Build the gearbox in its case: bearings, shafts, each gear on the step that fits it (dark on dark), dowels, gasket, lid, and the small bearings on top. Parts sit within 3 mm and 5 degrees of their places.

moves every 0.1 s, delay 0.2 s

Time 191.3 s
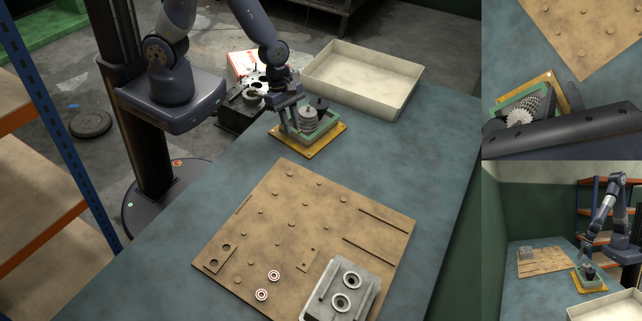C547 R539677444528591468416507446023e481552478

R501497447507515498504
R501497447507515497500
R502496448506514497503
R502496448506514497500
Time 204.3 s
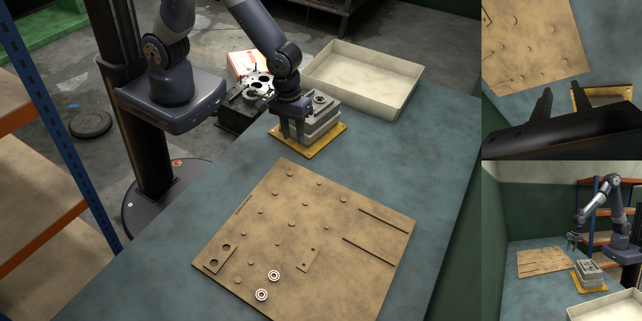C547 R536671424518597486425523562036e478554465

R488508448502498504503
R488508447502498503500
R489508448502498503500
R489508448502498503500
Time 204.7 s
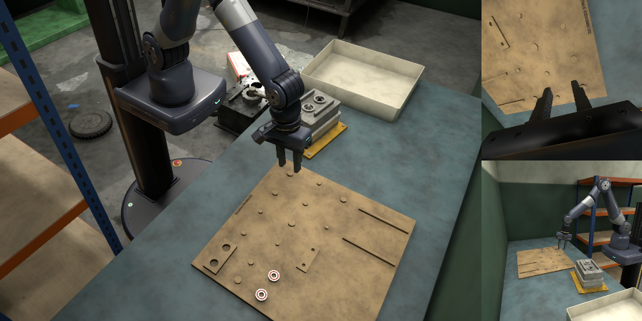C547 R532675404514599490422517561037e481560454

R489508448502498503500
R488508448502497504500
R488508447502497504500
R489509448501498503500
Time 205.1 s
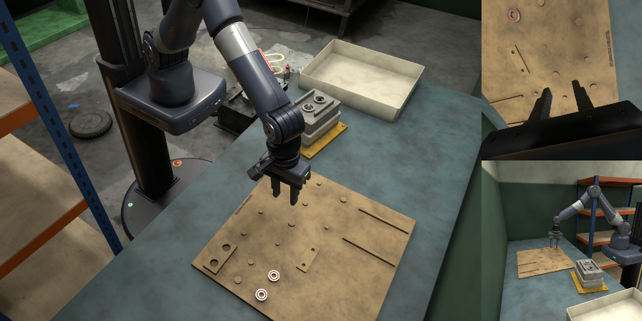C547 R527679378509599495419510558039e482574436

R489511450501498503503
R489515450502498504500
R490518453502498503500
R493520467501499502500
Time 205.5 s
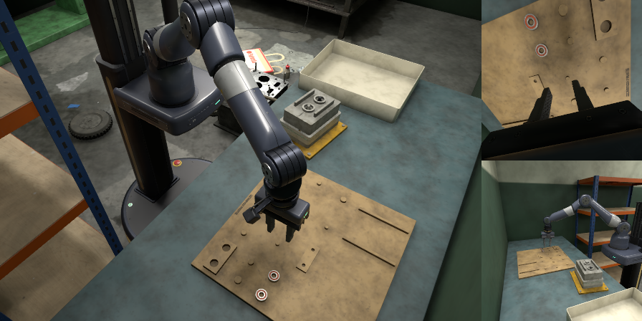C547 R523684355503600498417504555042e483593421

R495520481500499502500
R498511493
R499503498
hold
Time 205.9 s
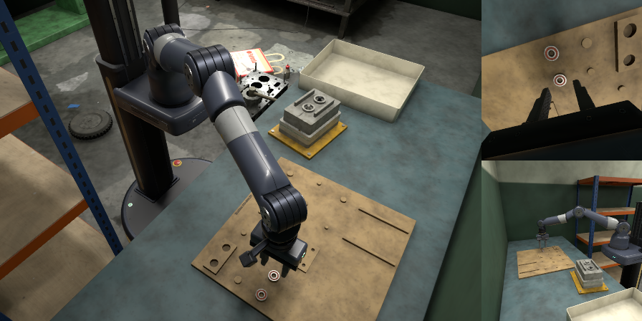C547 R520693343500600501416499554042e483608414

hold
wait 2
R501498501
R501498502
hold
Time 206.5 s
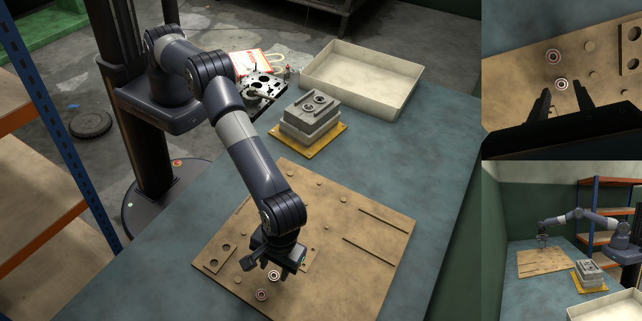C547 R520693342500600500416500554042e483608414

hold
hold
R499506500
R499512500
R499515501
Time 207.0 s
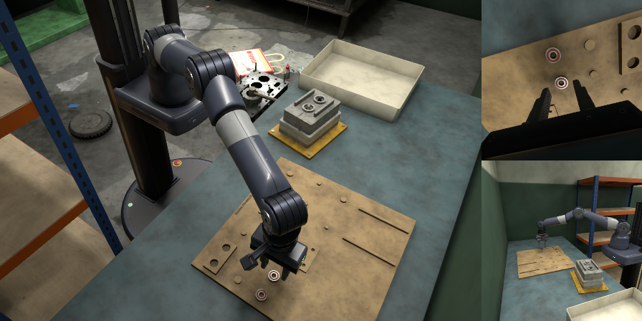C547 R520693343500600500416500554042e484609414

R500512501
R500507501
hold
hold
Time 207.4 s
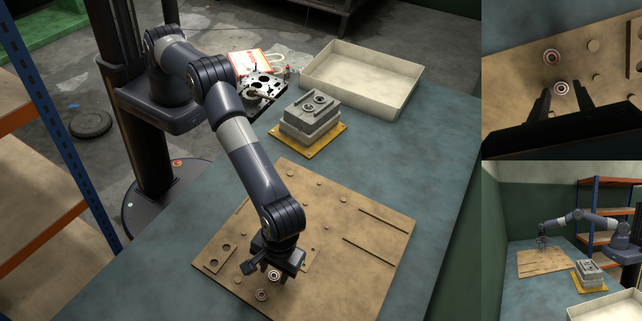C547 R520698343500600500416500554042e484611414

R499499501500500500460
R499499501500500500460
R499499501500500500460
hold
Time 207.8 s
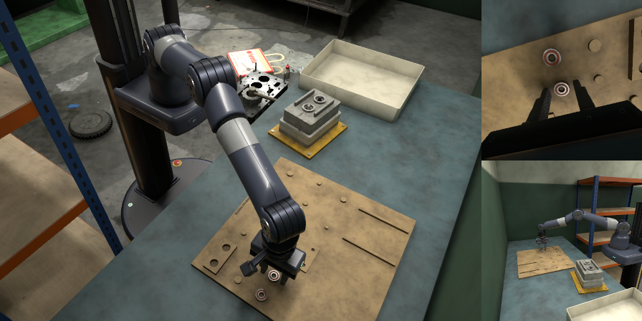C547 R520699343500600500416500554040e484612413

hold
hold
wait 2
R500487502500499500500
R501474506500497500500
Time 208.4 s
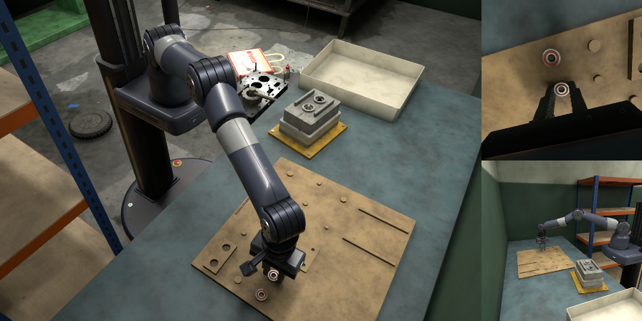C547 R520699343500600500416500554027e484612413

R504466518500495500500
R508465532500494500500
R511468542500494500500
R512475547500493500500
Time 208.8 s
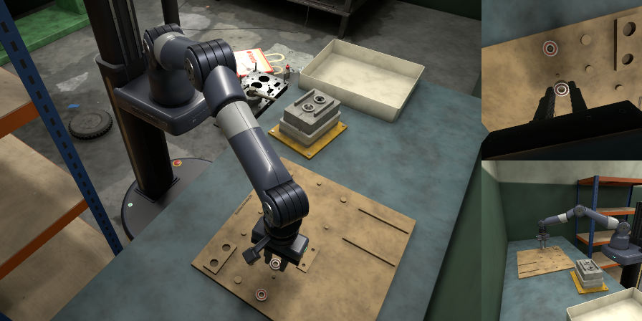C547 R521689348500600500413500549027e484603416

R512481549501493500500
R512484549501493500500
R513486550500493500500
R513487551500493500500
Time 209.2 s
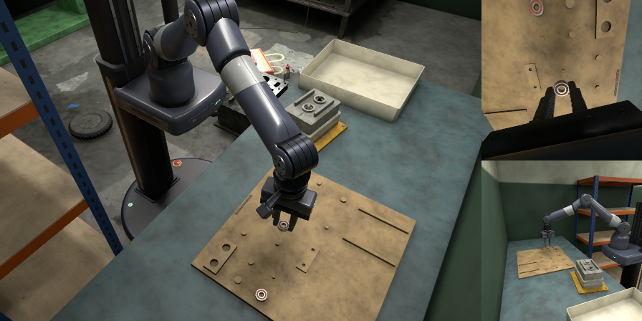C547 R527679368500600500408500540027e485583429

R512487551501493500500
R512487551501493500500
R512487550500493500500
R512487550500493500500
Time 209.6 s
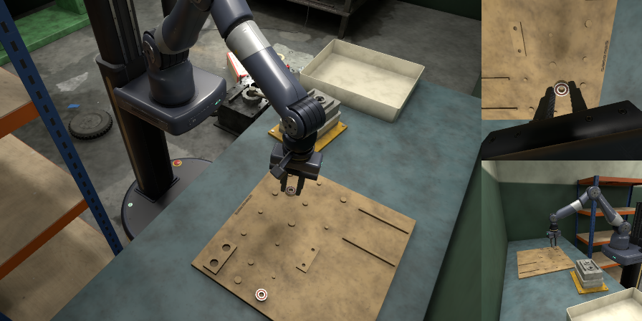C547 R533673392500600500404500529027e486568445

R513488550501494500500
R512488550501494500500
R513487551500493500500
R512487550500493500500
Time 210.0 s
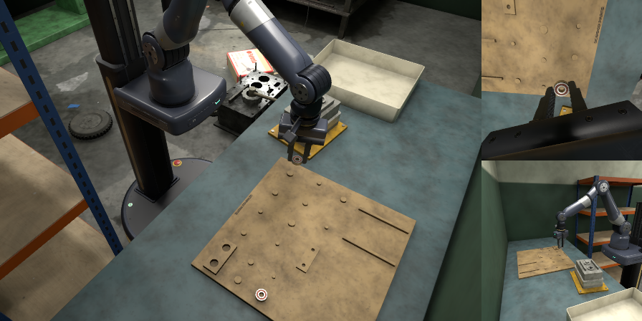C547 R538668411500600500402500521027e485562455

R512487550501493500500
R512487550501493500500
R513488551501493500500
R513489551500493500500
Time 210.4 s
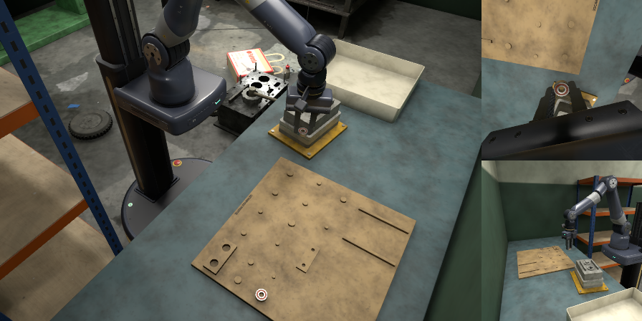C547 R543663433499600500401499510027e484556467

R512492550500493500500
R512496549501493499500
R512505548501493499500
R511514542501494500500
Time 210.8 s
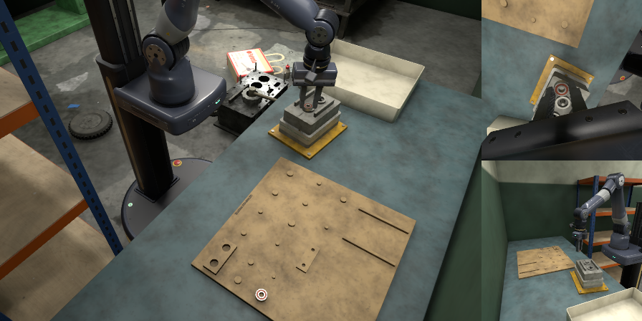C547 R549659455499600499400499500027e483553477

R507521527500495500500
R502521511
R499514502
R499504500501499500500
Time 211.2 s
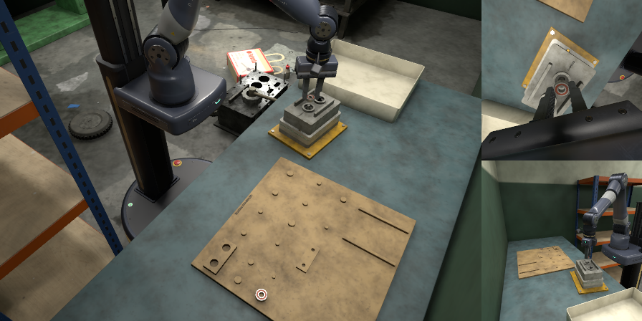C547 R553666470500600499400499491027e487555483

hold
R499499499500500500500
hold
R499501500
R499504500
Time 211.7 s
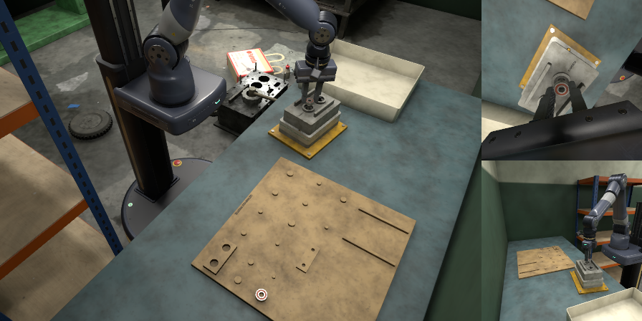C547 R553668470499600500400499490027e489556483

R499505500
R499504499
R500504499
R500505500
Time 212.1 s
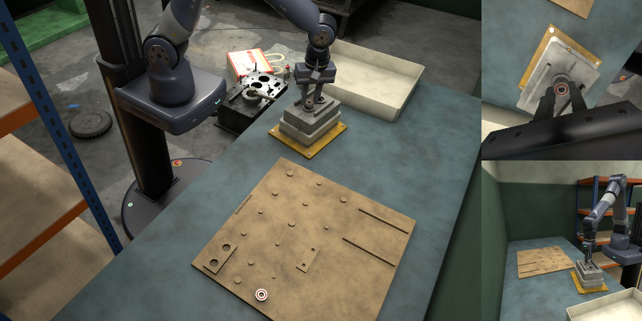C547 R553670470499600500400499490027e490556483

R499505500
R499504500
R499502500
hold
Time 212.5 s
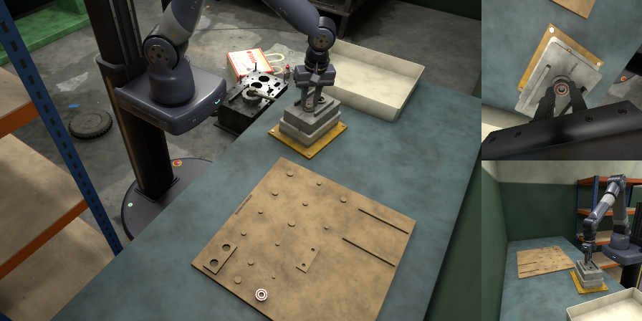C547 R553672470499600500400499490027e492557482

hold
R499501500
hold
hold
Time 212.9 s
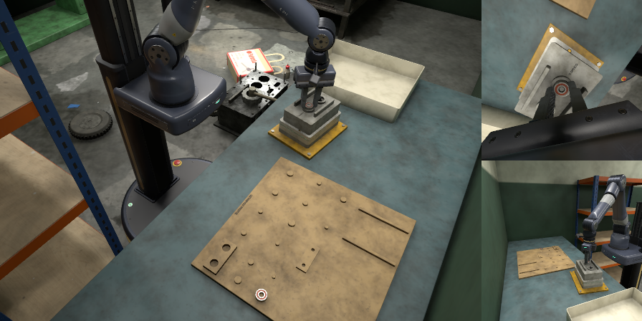C547 R553672470500600500400500490027e492557482

R500500501
hold
R500499502
R499499502
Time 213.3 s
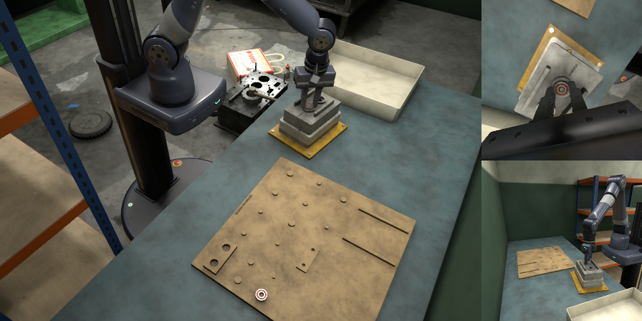C547 R553673470499600499400499490027e492557482

R498499501
hold
R499499500
hold
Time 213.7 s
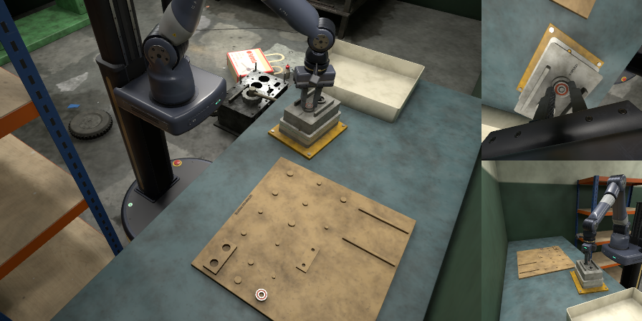C547 R553673470500600499400499490027e492557482

hold
R499500500501500499510
R499500500501500499507
R499499500500500500500
hold
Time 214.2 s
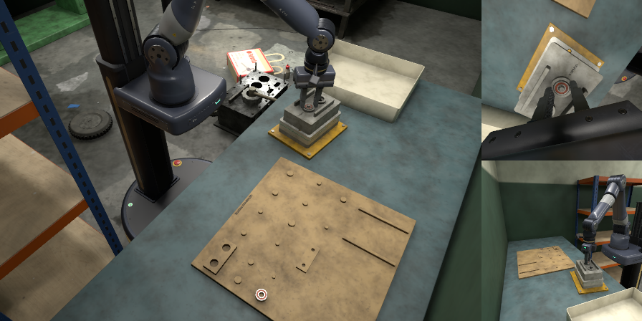C547 R553673470500600500400500490034e492557482

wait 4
R499500499
hold
hold
hold
R498489497
R496479492
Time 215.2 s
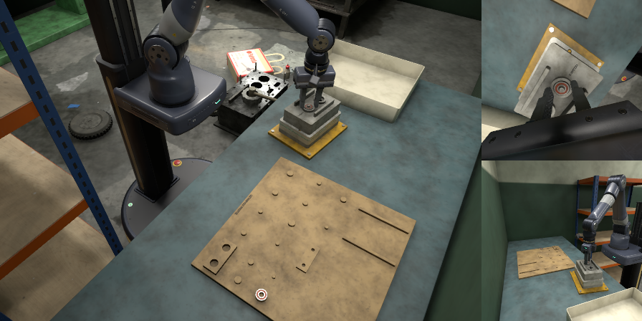C547 R553673470500600500400500490034e492557482

R491479476499500500500
R487487459498500500500
R484495448
R483501447498499500500
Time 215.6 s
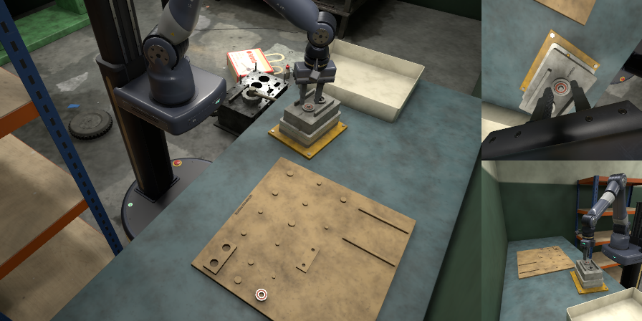C547 R551667465500600499400500490034e488555481

R483506447
R484507447498500500503
R483508446498500500500
R483508447498499500500
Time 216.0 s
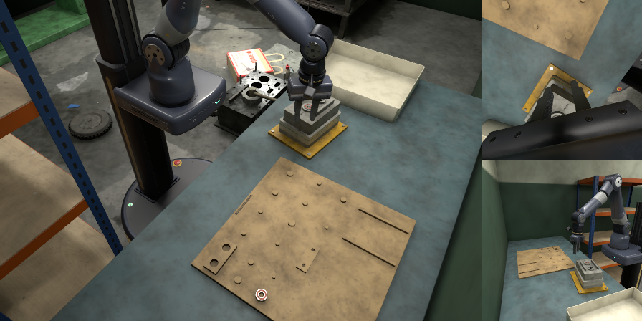C547 R544667440500600497401500490034e485556470

R483508447498499500500
R484508448497500499500
R484508448
R484507448498500500500
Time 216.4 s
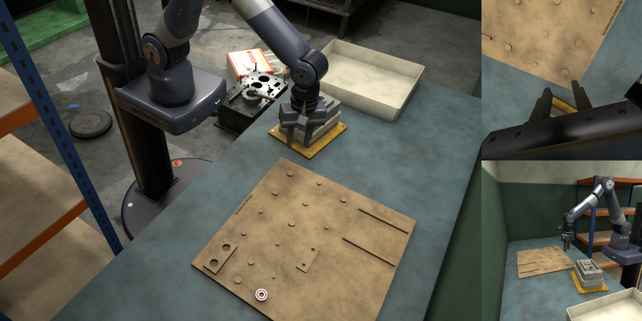C547 R538670420500600496401500489037e485559462

R484507448498500500500
R484508448497499500500
R484508448
R483508448498500500503
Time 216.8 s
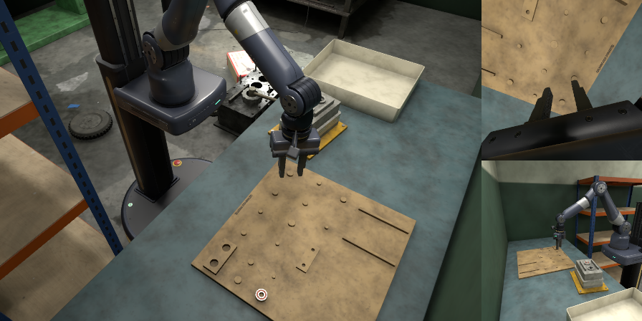C547 R531674394501600493401500489037e484566447

R483507449498500500500
R484507447497500500500
R484508449
R484508448498499499500
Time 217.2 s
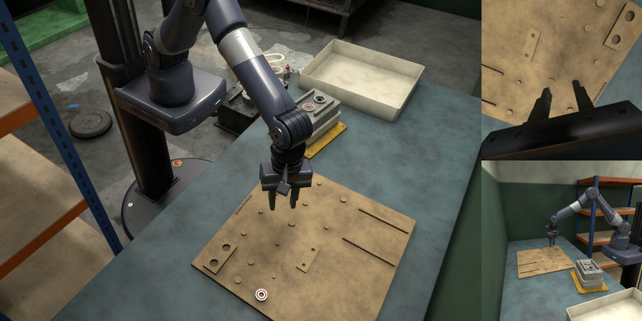C547 R524678371501600490401500488040e483576434

R484509449498499499500
R484511449497500500500
R484515450
R486518454498500500500
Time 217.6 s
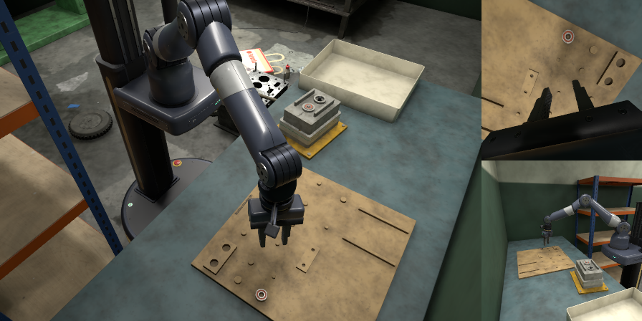C547 R518682349502599488401500487040e480590422

R490520467
R494520481498500499500
R497512492
hold
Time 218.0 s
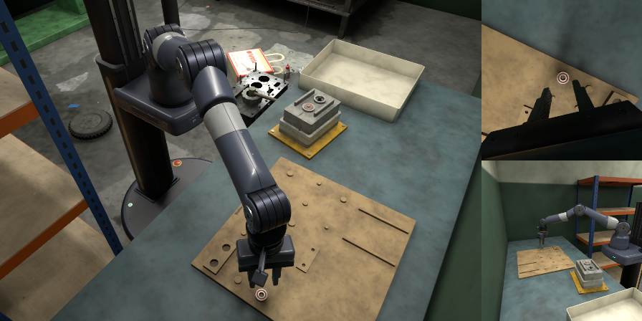C547 R513690331502599486401500487040e479607413

hold
hold
hold
hold
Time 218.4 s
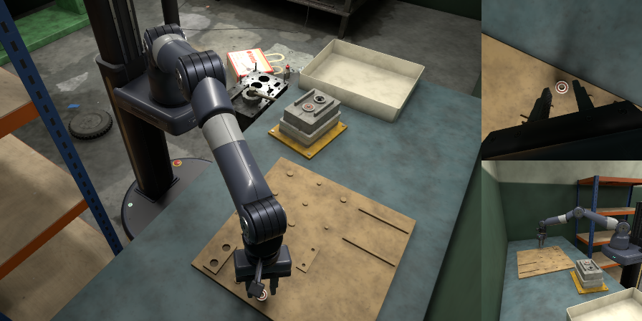C547 R512692330502599485401500487040e479607412

R501499502
hold
hold
hold
R499505501
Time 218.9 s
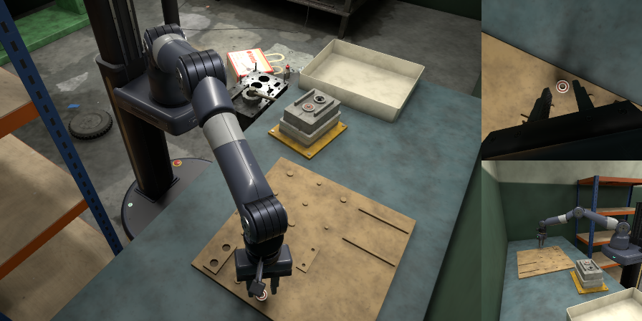C547 R513692330502599485401500487040e479607412

R500512501
R500515501
R500513501
R499507501
hold
